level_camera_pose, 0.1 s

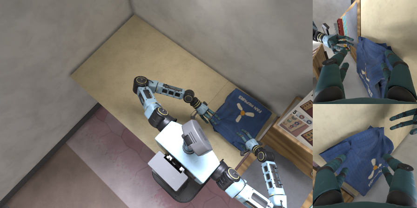R 387 1573 308, -32 73 60, -34 -68 65, 83, tips 18 -51 132, 19 49 133, -19 51 133, -19 -50 133. L 210 1566 431, 66 50 -57, -38 87 32, 86, tips 18 53 135, 19 -49 136, -19 -49 136, -19 49 136. Base. Camera 1700, -9 94 33, 100 9 0
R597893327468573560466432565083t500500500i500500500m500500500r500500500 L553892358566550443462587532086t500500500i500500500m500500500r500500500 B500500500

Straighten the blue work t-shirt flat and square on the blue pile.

R598894327478578558472438573084t500504500i500494499m500495499r500505499 L551890362566549443463587531071t500498499i500502498m500503498r500498498
